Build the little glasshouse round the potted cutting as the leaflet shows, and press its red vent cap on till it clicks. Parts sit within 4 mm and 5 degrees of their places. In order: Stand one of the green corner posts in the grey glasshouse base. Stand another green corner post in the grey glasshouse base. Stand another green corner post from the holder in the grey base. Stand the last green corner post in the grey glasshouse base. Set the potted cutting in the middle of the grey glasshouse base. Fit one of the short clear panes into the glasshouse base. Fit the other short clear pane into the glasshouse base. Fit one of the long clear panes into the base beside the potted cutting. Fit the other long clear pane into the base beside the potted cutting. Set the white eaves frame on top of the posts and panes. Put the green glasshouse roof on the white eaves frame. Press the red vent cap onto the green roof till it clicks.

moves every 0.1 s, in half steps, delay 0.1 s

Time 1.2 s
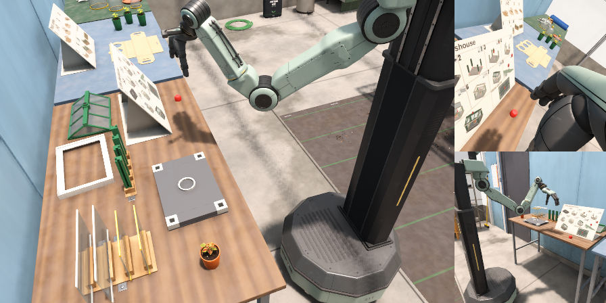C542 R450636529488599505460491591115t519487648i527625649m505626650r484626645e525651494

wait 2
Ri501500500m501500500r500488501
Ri502500500m502500500r500451492
Ri503500500m502500500r502430465
Rm502500500r503440438
Rr504472445
hold
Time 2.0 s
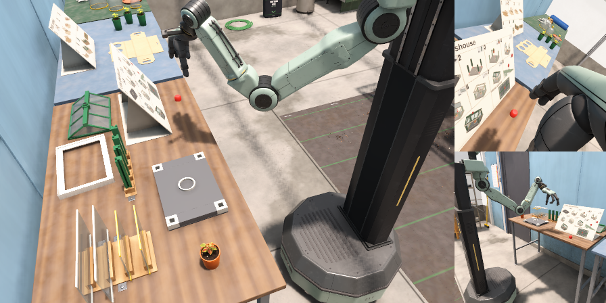C542 R450636529488599505460491591115t519487647i530625649m507626650r485554611e525651494

Rr500500491
Ri500499500r500500497
R492508499500500504500t500504501i500494501m500496500
R480520498499500512500t500507501i500491501m500493500
R463536490498498518500t500510501i500489500m500490500
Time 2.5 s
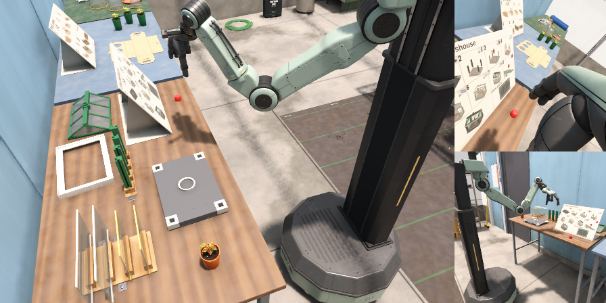C542 R449637529487599505460490591115t520488648i530623650m508625650r487548580e525652493

R448550480499498524500t500510500i500489500m500489500
R439560467503496529500t500510500i500490500m500489500
R437566454504494533500t500510500i500490500m500489500
R440564441504494535500t500511500i500489500m500489500
R448560430504494537500t500511500i500489500m500489500
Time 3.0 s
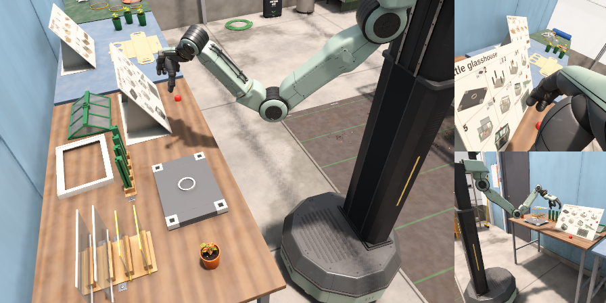C542 R434651522464593504460481590084t520504649i530605650m508608650r487548580e534662489

R455552416502492536500t500511500i501489500m500489500
R462544409500492534500t500510500i500489500m500489500
R469536402494492532500t500510500i500489500m500489500
R473526398489492527500t500509500i500495500m500489500
R470516408482496520500t500509500i500496500m500495500
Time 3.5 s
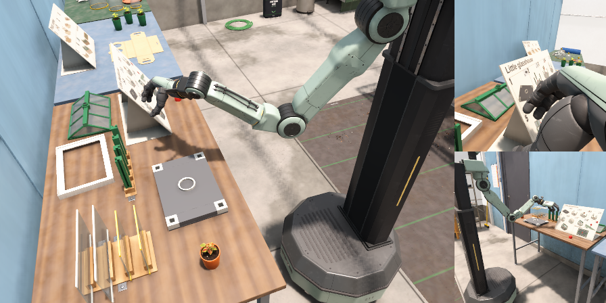C542 R421663499437578501463468587050t520520649i530588650m508591650r487548580e546672479

R465508421472500513500t500503500i500498500m500496500
R455504455467502504500t500503500
R446504496468504496500i500498499m500498499
R445506526473504493500t500509498i500495499m500495499r500500498
R447510540479502494500t500501500i500499500m500499500r499500500
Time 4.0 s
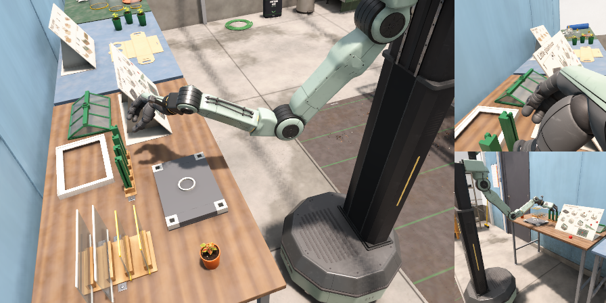C542 R409666482430570484466487593037t520527649i530583650m508583650r487548580e540667474

R458512535486502496500i500502500m500501500r500500501
R469512527492502497500t500497501i500503501m500503501
R482508516
hold
R500500502
